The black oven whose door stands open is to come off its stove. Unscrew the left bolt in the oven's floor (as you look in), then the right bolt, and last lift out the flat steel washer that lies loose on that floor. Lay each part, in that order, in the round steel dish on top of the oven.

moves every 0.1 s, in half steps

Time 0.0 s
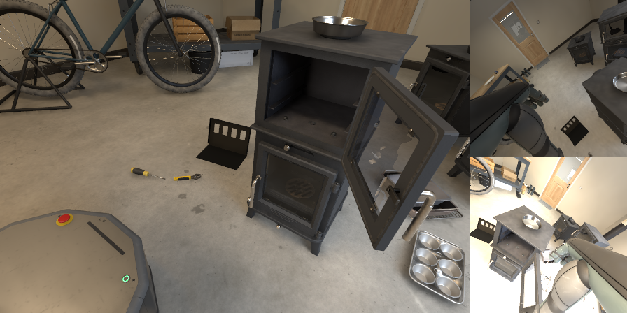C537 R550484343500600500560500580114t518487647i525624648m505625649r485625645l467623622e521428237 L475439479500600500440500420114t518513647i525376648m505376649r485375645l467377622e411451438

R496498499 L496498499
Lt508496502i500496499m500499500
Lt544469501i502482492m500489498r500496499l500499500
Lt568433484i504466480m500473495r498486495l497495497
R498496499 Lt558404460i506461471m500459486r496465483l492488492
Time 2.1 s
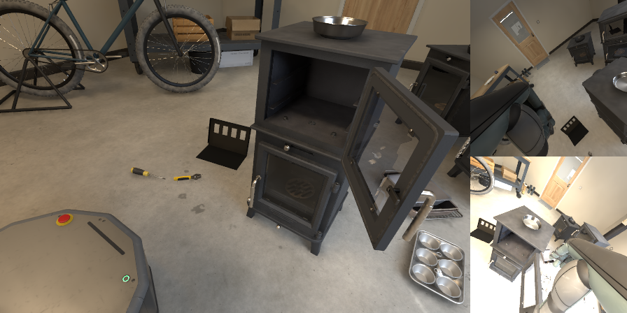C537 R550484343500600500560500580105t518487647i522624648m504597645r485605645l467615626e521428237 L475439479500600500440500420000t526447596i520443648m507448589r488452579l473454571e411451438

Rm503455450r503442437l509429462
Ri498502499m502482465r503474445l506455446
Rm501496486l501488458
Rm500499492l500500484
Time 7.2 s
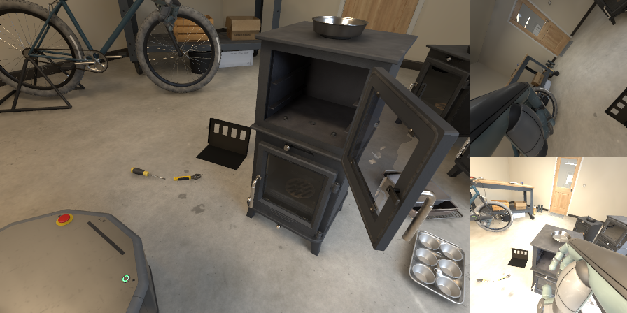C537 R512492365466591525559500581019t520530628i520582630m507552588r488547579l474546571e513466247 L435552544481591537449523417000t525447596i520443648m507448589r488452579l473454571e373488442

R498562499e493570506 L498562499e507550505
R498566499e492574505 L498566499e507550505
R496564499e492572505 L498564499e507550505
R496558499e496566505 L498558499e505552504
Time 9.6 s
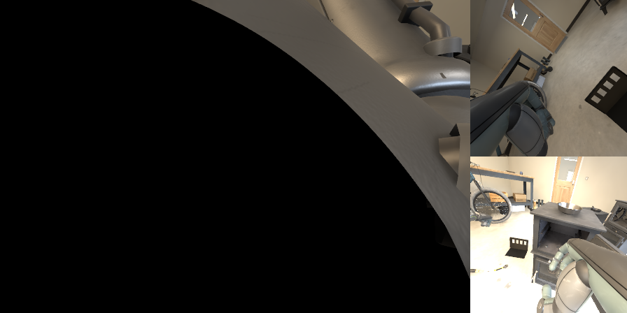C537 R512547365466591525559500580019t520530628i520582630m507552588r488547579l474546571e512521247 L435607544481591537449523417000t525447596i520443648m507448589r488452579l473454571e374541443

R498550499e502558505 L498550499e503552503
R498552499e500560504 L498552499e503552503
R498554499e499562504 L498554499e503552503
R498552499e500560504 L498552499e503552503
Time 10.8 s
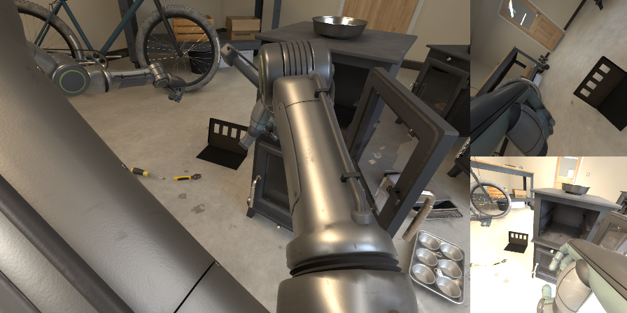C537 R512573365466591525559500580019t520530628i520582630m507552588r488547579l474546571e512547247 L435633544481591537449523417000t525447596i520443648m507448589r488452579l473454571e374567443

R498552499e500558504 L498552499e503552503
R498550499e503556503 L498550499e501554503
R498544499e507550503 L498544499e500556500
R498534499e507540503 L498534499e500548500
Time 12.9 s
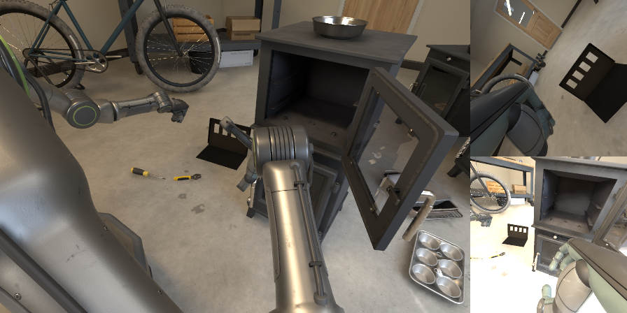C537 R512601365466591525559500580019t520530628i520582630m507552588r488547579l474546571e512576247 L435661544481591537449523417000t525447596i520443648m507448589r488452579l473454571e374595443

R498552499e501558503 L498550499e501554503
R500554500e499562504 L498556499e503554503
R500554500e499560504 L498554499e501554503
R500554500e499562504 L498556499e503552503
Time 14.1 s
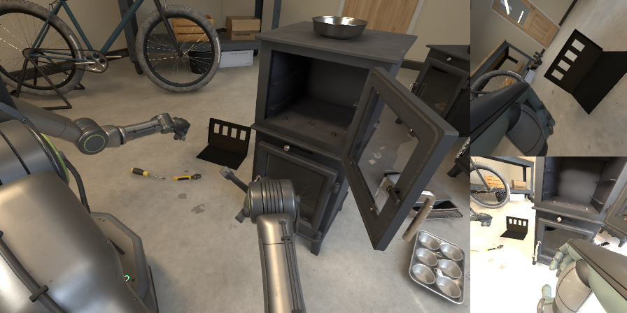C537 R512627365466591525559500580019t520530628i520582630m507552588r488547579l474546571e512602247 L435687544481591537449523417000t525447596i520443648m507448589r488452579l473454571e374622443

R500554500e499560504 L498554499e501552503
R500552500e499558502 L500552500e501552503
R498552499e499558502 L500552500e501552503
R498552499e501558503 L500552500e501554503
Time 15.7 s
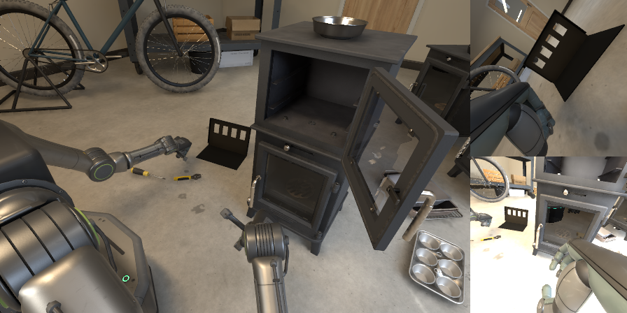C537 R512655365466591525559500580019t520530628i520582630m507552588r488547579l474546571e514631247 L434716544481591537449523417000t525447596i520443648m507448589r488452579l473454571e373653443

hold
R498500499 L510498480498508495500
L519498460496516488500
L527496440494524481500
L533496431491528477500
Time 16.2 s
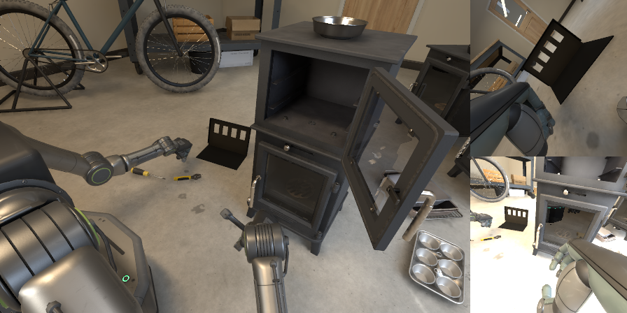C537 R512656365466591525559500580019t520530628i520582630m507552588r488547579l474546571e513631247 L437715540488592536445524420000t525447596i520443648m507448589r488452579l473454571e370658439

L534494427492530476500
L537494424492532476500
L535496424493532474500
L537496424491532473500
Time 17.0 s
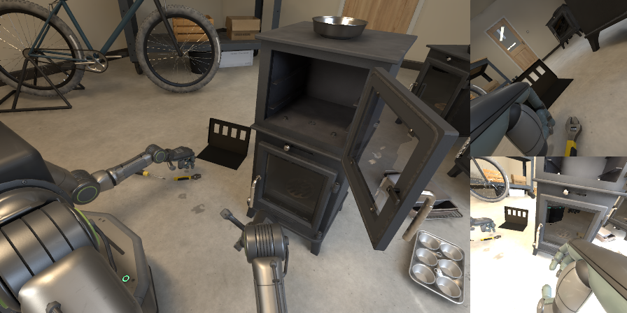C537 R512656365466591525559500580019t520530628i520582630m507552588r488547579l474546571e513632247 L450714516523594527429535439000t525447596i520443648m507448589r488452579l473454571e360669426

L517498468496514488500
L509500482497508492500
hold
hold
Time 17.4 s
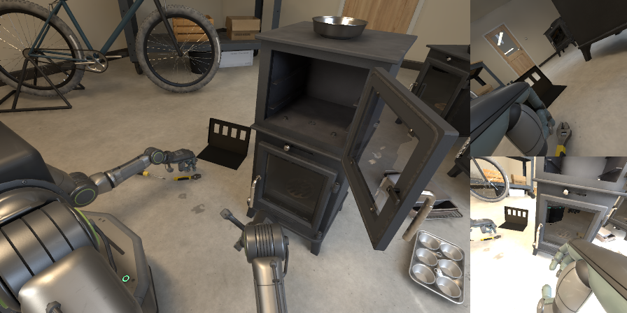C537 R512656365466591525559500580019t520530628i520582630m507552588r488547579l474546571e513632247 L452714512529593523427537442000t525447596i520443648m507448589r488452579l473454571e359670425

hold
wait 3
L502498501
hold
hold
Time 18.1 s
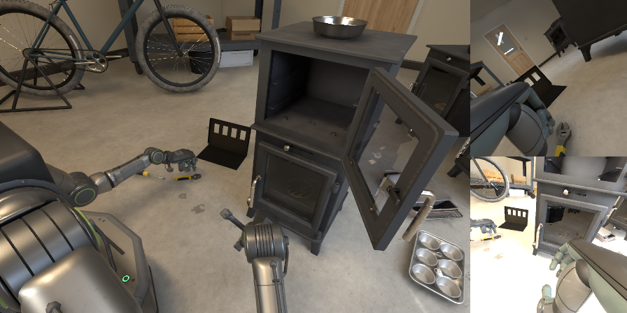C537 R512656365466591525559500580019t520530628i520582630m507552588r488547579l474546571e513632247 L453714512529593523427537442000t525447596i520443648m507448589r488452579l473454571e359670425

L500500500
hold
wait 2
L498512499
L497524501
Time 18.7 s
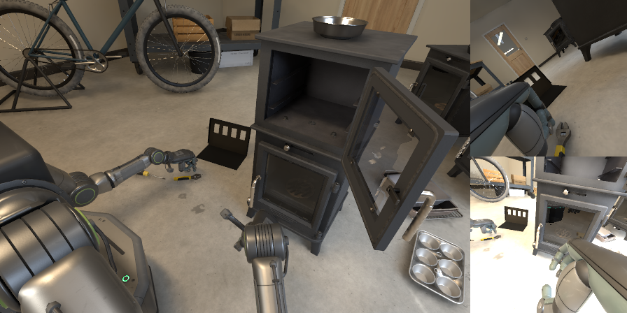C537 R512656365466591525559500580019t520530628i520582630m507552588r488547579l474546571e513632247 L453715512529593523427537442000t525447596i520443648m507448589r488452579l473454571e359670425

L497532501
L497528501
L498518499
hold
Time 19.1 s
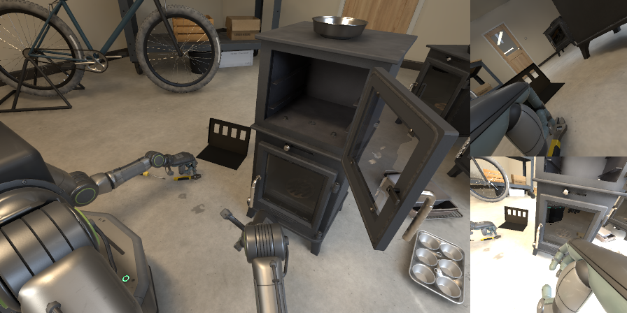C537 R512656365466591525559500580019t520530628i520582630m507552588r488547579l474546571e513632247 L452720512529593523427537442000t525447596i520443648m507448589r488452579l473454571e359669426

L500504500
hold
hold
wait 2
L500502500
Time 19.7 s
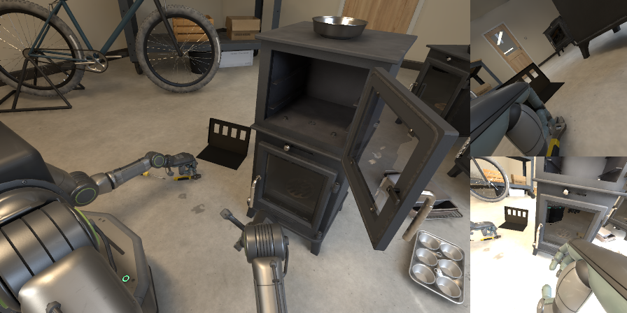C537 R512656365466591525559500580019t520530628i520582630m507552588r488547579l474546571e513632247 L452720512529593523427537442000t525447596i520443648m507448589r488452579l473454571e359669426

L500506500
L500510500
L500510500
L500512500
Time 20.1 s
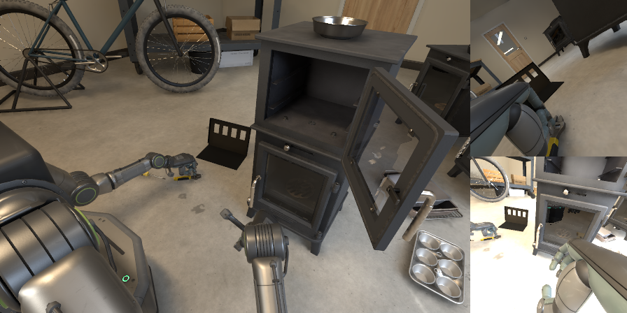C537 R512656365466591525559500580019t520530628i520582630m507552588r488547579l474546571e513632247 L452722512529593523427537442000t525447596i520443648m507448589r488452579l473454571e360669426

L498512499
L500510500
L500510500
L500510500
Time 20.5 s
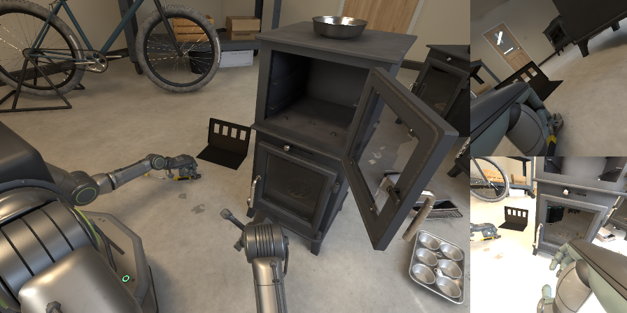C537 R512656365466591525559500580019t520530628i520582630m507552588r488547579l474546571e513632247 L452724512529593523427537442000t525447596i520443648m507448589r488452579l473454571e360669426

L498512499
L498512499
L500498500
hold
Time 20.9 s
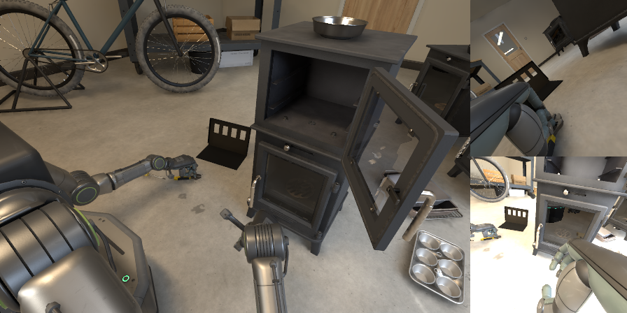C537 R512656365466591525559500580019t520530628i520582630m507552588r488547579l474546571e513632247 L452724512530593523428538442000t525447596i520443648m507448589r488452579l473454571e360669426

hold
hold
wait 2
L499494497
L499488497i500501500
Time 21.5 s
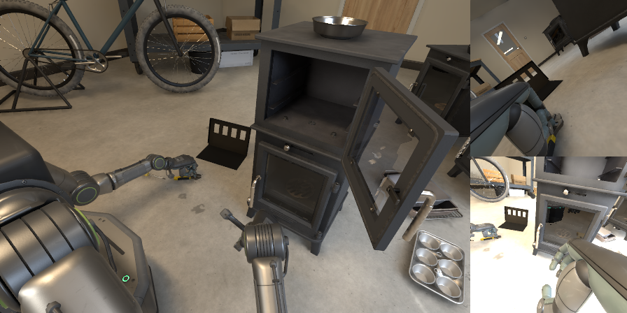C537 R512656365466591525559500580019t520530628i520582630m507552588r488547579l474546571e513632247 L452724512529593523427537442000t525447596i520443648m507448589r488452579l473454571e360669426

hold
hold
Li500499500
hold
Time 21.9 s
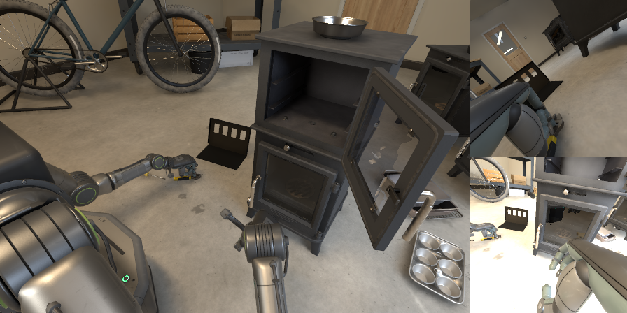C537 R512656365466591525559500580019t520530628i520582630m507552588r488547579l474546571e513632247 L452723512529593523427537442000t525447596i521445648m507448589r488452579l473454571e360669426

hold
L497496501502500501500
L497496503
L497500503
L497506503
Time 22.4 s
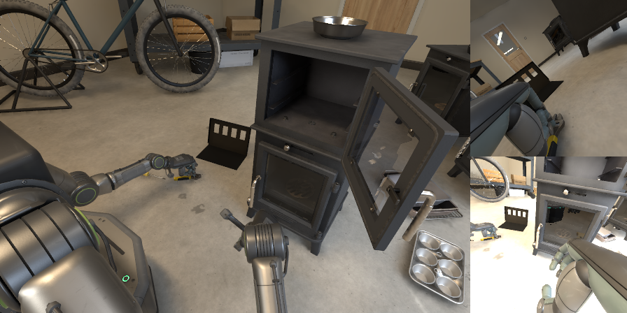C537 R512656365466591525559500580019t520530628i520582630m507552588r488547579l474546571e513632247 L452723512529593524427537443000t525448596i521446647m507448589r488452579l473454571e360669426

L499508502
L500508500
hold
hold
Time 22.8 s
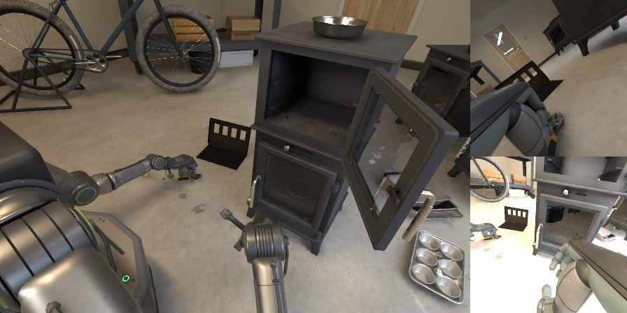C537 R512656365466591525559500580019t520530628i520582630m507552588r488547579l474546571e513632247 L452724512529593524427537443000t525448596i521445647m507448589r488452579l473454571e360669426

L504502500
L508500501
L512500502i499497501
L514500503
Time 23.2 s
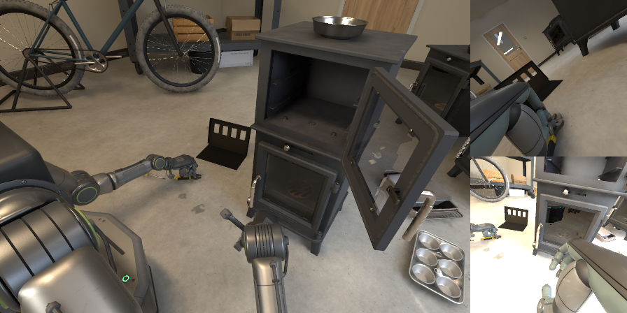C537 R512656365466591525559500580019t520530628i520582630m507552588r488547579l474546571e513632247 L453724513529593524427537443000t525448596i521446647m507448589r488452579l473454571e361669426

L512498502i499496501
L510496502i499495501
L504490500
L500484500i499495502
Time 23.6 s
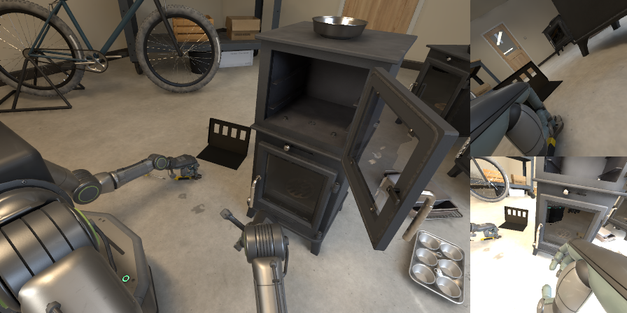C537 R512656365466591525559500580019t520530628i520582630m507552588r488547579l474546571e513632247 L454724513529593524427537443000t525448596i521445648m507448589r488452579l473454571e362668427

L492482499
L484486498i499497501
L484494498i500501500
L488502498i500501500
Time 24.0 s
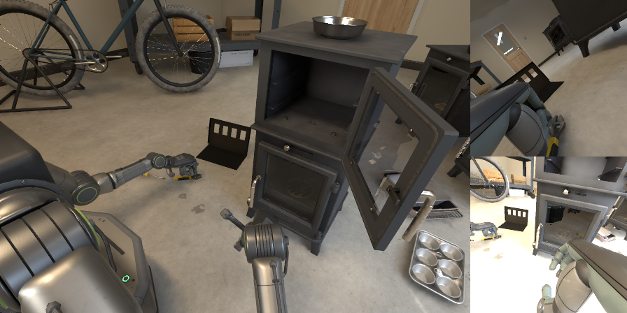C537 R512656365466591525559500580019t520530628i520582630m507552588r488547579l474546571e513632247 L453722513529593524427537442000t525447596i520442649m507448589r488452579l473454571e360669426

L494508500
L496510499
L498510499
L500508500
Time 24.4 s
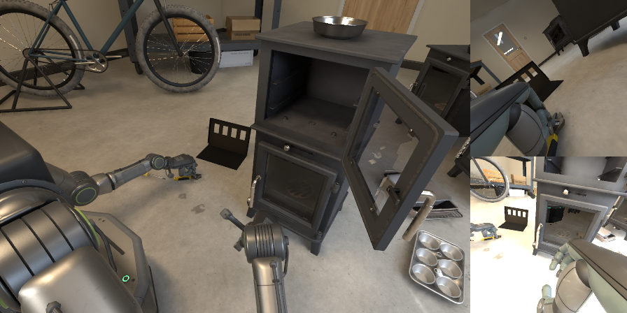C537 R512656365466591525559500580019t520530628i520582630m507552588r488547579l474546571e513632247 L452723512529593524427537443000t525447596i521444648m507448589r488452579l473454571e360669426

hold
hold
L504500500
L508500501
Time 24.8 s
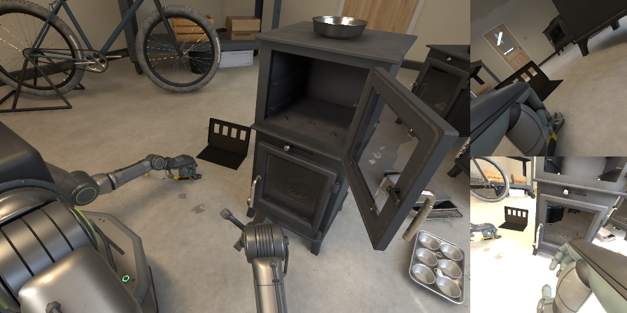C537 R512656365466591525559500580019t520530628i520582630m507552588r488547579l474546571e513632247 L452724512529593524427537443000t525447596i521444648m507448589r488452579l473454571e360669426

L513500501i500498501
L514500503
L512498502
L508496501
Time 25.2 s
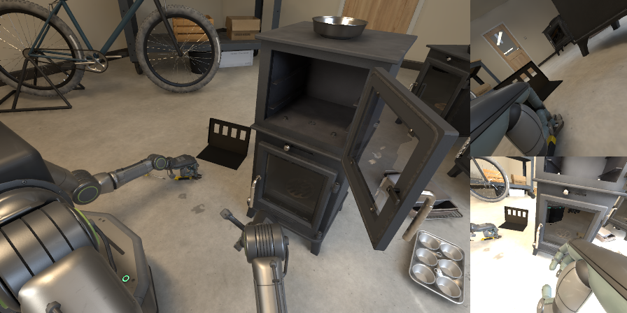C537 R512656365466591525559500580019t520530628i520582630m507552588r488547579l474546571e513632247 L454724513529593524427537443000t525447596i521443648m507448589r488452579l473454571e362668427

L504490500
L500484500
L492482499
L484486498
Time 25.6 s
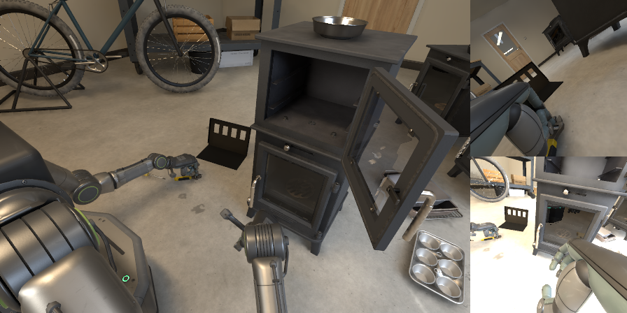C537 R512656365466591525559500580019t520530628i520582630m507552588r488547579l474546571e513632247 L454723513529593524427537443000t525447596i521442648m507448589r488452579l473454571e362668427

L484494498i500501500
L488502498
L494508500
L496510499
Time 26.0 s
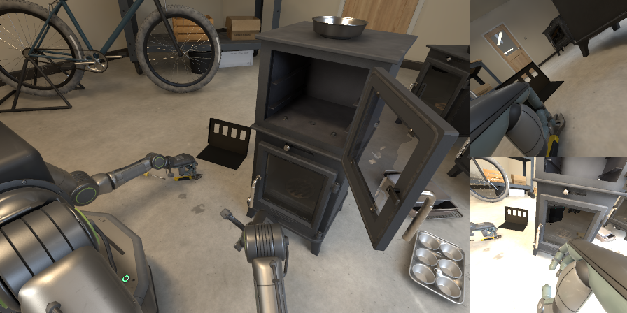C537 R512656365466591525559500580019t520530628i520582630m507552588r488547579l474546571e513632247 L452722512529593524427537443000t525447596i521444648m507448589r488452579l473454571e360669426

L498510499
L500508500
hold
hold
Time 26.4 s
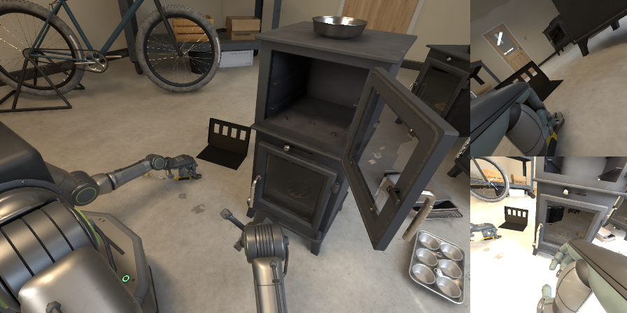C537 R512656365466591525559500580019t520530628i520582630m507552588r488547579l474546571e513632247 L452724512529593524427537443000t525447596i521444648m507448589r488452579l473454571e360669426

L504502500
L508500501i499498500
L513500501
L514500503
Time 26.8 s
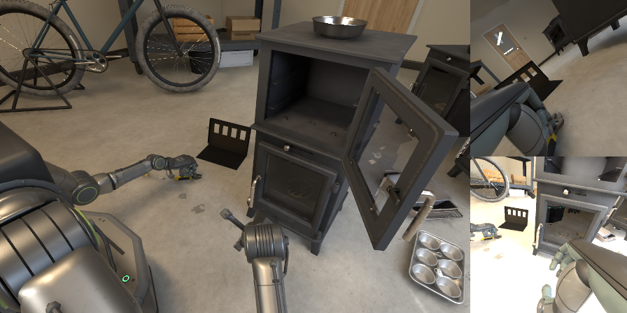C537 R512656365466591525559500580019t520530628i520582630m507552588r488547579l474546571e513632247 L453724513529593524427537443000t525448596i521445647m507448589r488452579l473454571e361669426

L512498502i499497501
L510496502
L504490500i499496501
L500484500i499496501
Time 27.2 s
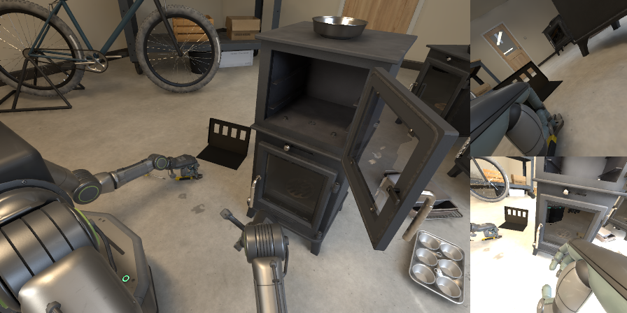C537 R512656365466591525559500580019t520530628i520582630m507552588r488547579l474546571e513632247 L454724513529593524427537443000t525448596i521444648m507448589r488452579l473454571e362668427

L492482499i499496501
L484486498i499497501
hold
L490494498i500499500
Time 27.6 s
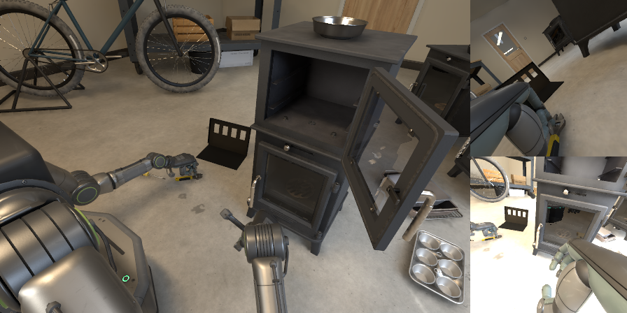C537 R512656365466591525559500580019t520530628i520582630m507552588r488547579l474546571e513632247 L453722513529593524427537443000t525447596i520443648m507448589r488452579l473454571e360669426

hold
hold
hold
L498502499i500498501
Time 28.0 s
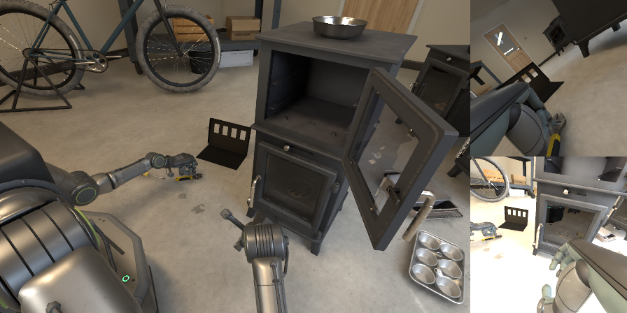C537 R512656365466591525559500580019t520530628i520582630m507552588r488547579l474546571e513632247 L452721512529593524427537443000t525448596i521445647m507448589r488452579l473454571e360669426

L498506499
L498510499
L498512499
L500510500
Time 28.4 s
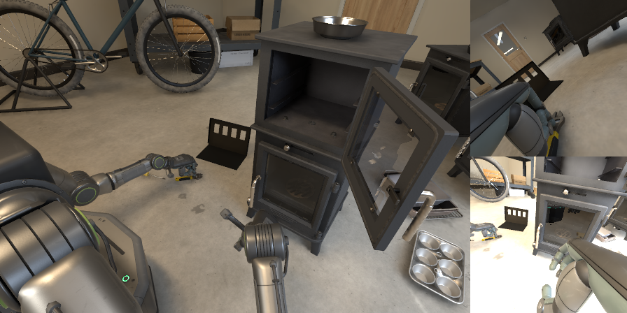C537 R512656365466591525559500580019t520530628i520582630m507552588r488547579l474546571e513632247 L452723512529593524427537442000t525447596i521444648m507448589r488452579l473454571e360669426

L500508500
hold
Li499499500
L504500501
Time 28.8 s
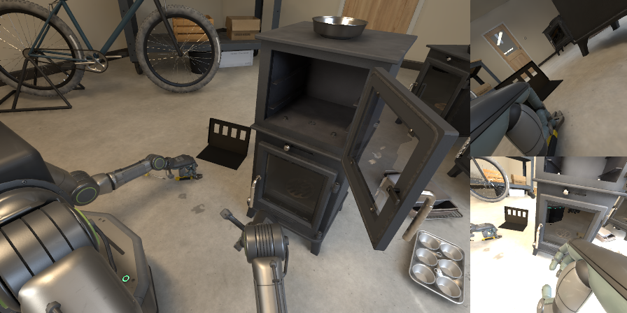C537 R512656365466591525559500580019t520530628i520582630m507552588r488547579l474546571e513632247 L452724512529593524427537443000t525447596i521444648m507448589r488452579l473454571e360669426

L508500501
L512500502i499497501
L515500501i499497501
L512500502
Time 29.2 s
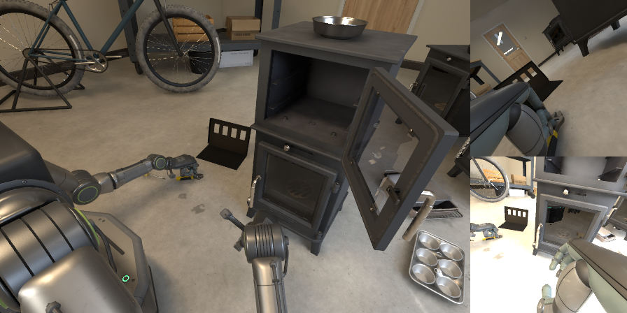C537 R512656365466591525559500580019t520530628i520582630m507552588r488547579l474546571e513632247 L454724513529593524427537443000t525447596i521444648m507448589r488452579l473454571e361668427

L508498501i499497501
L504490501
L500484500
L492482499
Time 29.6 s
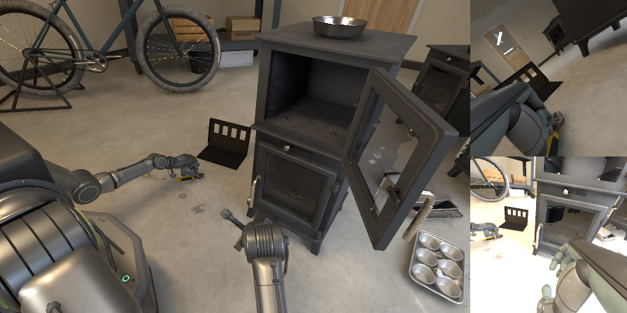C537 R512656365466591525559500580019t520530628i520582630m507552588r488547579l474546571e513632247 L454723513529593524427537443000t525447596i520441649m507448589r488452579l473454571e362668427

L484486496i500501500
L484494496
L488502498
L494508500
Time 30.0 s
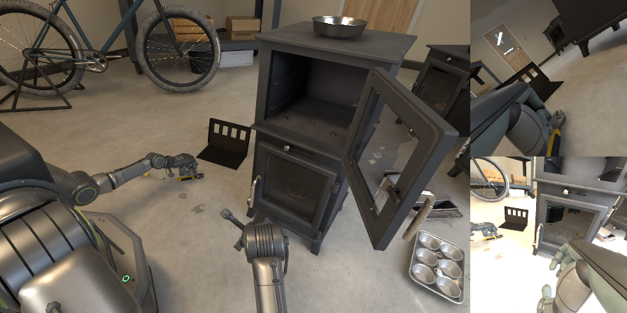C537 R512656365466591525559500580019t520530628i520582630m507552588r488547579l474546571e513632247 L452722512529593524427537443000t525447596i520443648m507448589r488452579l473454571e360669426

L497510501
L500510500
L500508500
hold
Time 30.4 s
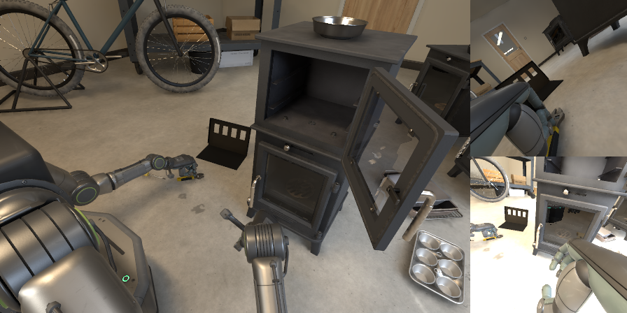C537 R512656365466591525559500580019t520530628i520582630m507552588r488547579l474546571e513632247 L452724513529593524427538443000t525447596i520442648m507448589r488452579l473454571e360669426

Li500501500
L504502500
L508502501
L513502501
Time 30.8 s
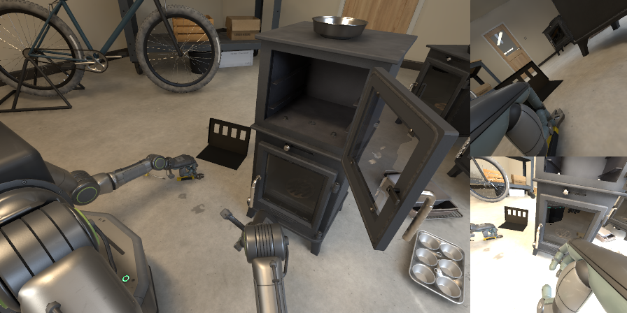C537 R512656365466591525559500580019t520530628i520582630m507552588r488547579l474546571e513632247 L453724513529593524427537443000t525447596i521444648m507448589r488452579l473454571e360669426

L515500501
L512500502
L508498501
L504490501i500498501
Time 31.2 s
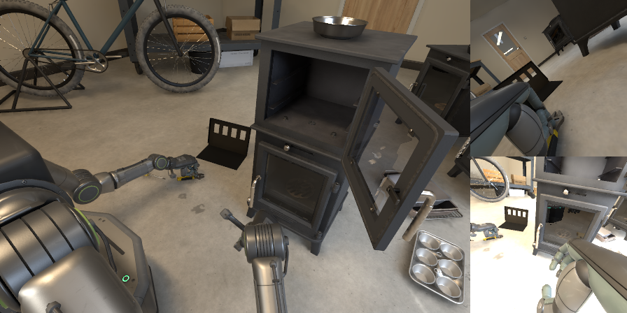C537 R512656365466591525559500580019t520530628i520582630m507552588r488547579l474546571e513632247 L454724513529593524427537443000t525447596i521445648m507448589r488452579l473454571e362668427

L498484499
L492482499
L484486496
L484494496
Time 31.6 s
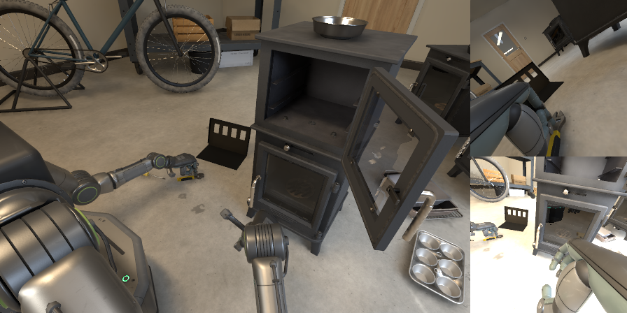C537 R512656365466591525559500580019t520530628i520582630m507552588r488547579l474546571e513632247 L453722513529593524427537443000t525447596i521443648m507448589r488452579l473454571e361669426

L488502498
L494508500
L497510501
L500510500
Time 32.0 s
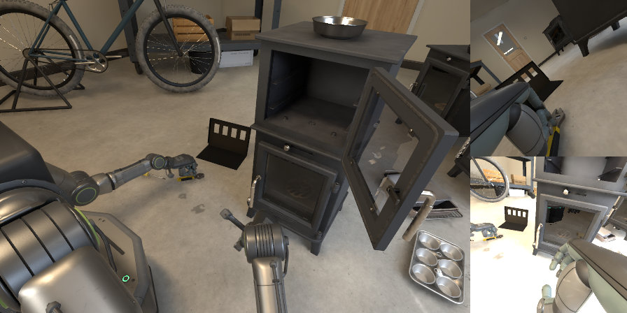C537 R512656365466591525559500580019t520530628i520582630m507552588r488547579l474546571e513632247 L452723512529593524427537443000t525447596i521443648m507448589r488452579l473454571e360669426

L500508500
hold
Li500501500
L504502500
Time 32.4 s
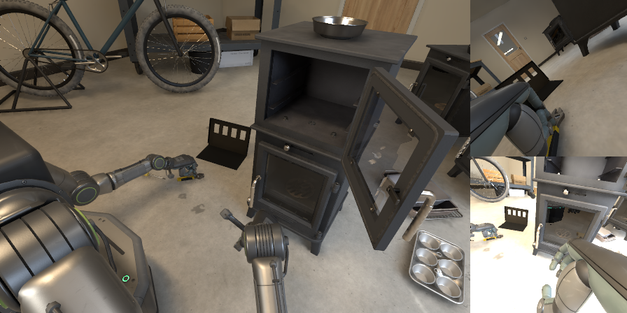C537 R512656365466591525559500580019t520530628i520582630m507552588r488547579l474546571e513632247 L452724513529593524427538443000t525447596i521443648m507448589r488452579l473454571e360669426

L508502501
L512502502
L514502503
L512500502i499499500
